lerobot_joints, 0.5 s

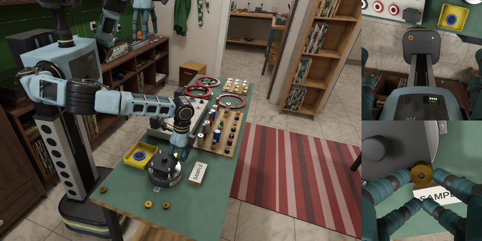R joints 99 26 -116 59 -71 76 140, 602 -215 103, 0 0 -100, 37 93 0, 21, tips 18 -19 131, 19 18 131, -19 7 128, -19 -7 128. L joints 154 -6 -127 47 -18 111 -46, 412 0 510, 0 0 -100, 0 -100 0, 112, tips 19 66 131, 19 -66 131, -19 -66 131, -19 66 131. Torso joints 674. Base. Camera 702 -811 680, -14 82 -56, 98 19 3
{"right_j1.pos": 99.2, "right_j2.pos": 26.3, "right_j3.pos": -116.1, "right_j4.pos": 59.4, "right_j5.pos": -71.2, "right_j6.pos": 75.5, "right_j7.pos": 140.4, "right_grip.pos": 19, "right_thumb_x.pos": 18.2, "right_thumb_y.pos": -18.6, "right_thumb_z.pos": 130.6, "right_index_x.pos": 18.6, "right_index_y.pos": 18.4, "right_index_z.pos": 130.7, "right_middle_x.pos": -18.6, "right_middle_y.pos": 7.0, "right_middle_z.pos": 127.7, "right_ring_x.pos": -18.6, "right_ring_y.pos": -7.2, "right_ring_z.pos": 127.7, "left_j1.pos": 153.9, "left_j2.pos": -6.1, "left_j3.pos": -127.5, "left_j4.pos": 46.8, "left_j5.pos": -18.4, "left_j6.pos": 111.1, "left_j7.pos": -46.1, "left_grip.pos": 100, "left_thumb_x.pos": 18.6, "left_thumb_y.pos": 66.1, "left_thumb_z.pos": 131.0, "left_index_x.pos": 18.6, "left_index_y.pos": -66.1, "left_index_z.pos": 131.0, "left_middle_x.pos": -18.6, "left_middle_y.pos": -66.1, "left_middle_z.pos": 131.0, "left_ring_x.pos": -18.6, "left_ring_y.pos": 66.1, "left_ring_z.pos": 131.0, "t1.pos": 674.4, "forward.pos": 0.0, "left.pos": 0.0, "turn_left.pos": 0.0}

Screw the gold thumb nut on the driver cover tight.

{"right_j1.pos": 97.0, "right_j2.pos": 25.4, "right_j3.pos": -111.5, "right_j4.pos": 59.9, "right_j5.pos": -75.0, "right_j6.pos": 77.5, "right_j7.pos": 85.0, "right_grip.pos": 26, "right_thumb_x.pos": 18.2, "right_thumb_y.pos": -22.2, "right_thumb_z.pos": 130.6, "right_index_x.pos": 18.6, "right_index_y.pos": 21.9, "right_index_z.pos": 130.7, "right_middle_x.pos": -18.6, "right_middle_y.pos": 20.3, "right_middle_z.pos": 129.8, "right_ring_x.pos": -18.6, "right_ring_y.pos": -20.5, "right_ring_z.pos": 129.7, "left_j1.pos": 153.9, "left_j2.pos": -6.2, "left_j3.pos": -127.5, "left_j4.pos": 46.8, "left_j5.pos": -18.4, "left_j6.pos": 111.1, "left_j7.pos": -46.0, "left_grip.pos": 100, "left_thumb_x.pos": 18.6, "left_thumb_y.pos": 66.1, "left_thumb_z.pos": 131.0, "left_index_x.pos": 18.6, "left_index_y.pos": -66.1, "left_index_z.pos": 131.0, "left_middle_x.pos": -18.6, "left_middle_y.pos": -66.1, "left_middle_z.pos": 131.0, "left_ring_x.pos": -18.6, "left_ring_y.pos": 66.1, "left_ring_z.pos": 131.0, "t1.pos": 674.4, "forward.pos": 0.0, "left.pos": 0.0, "turn_left.pos": 0.0}
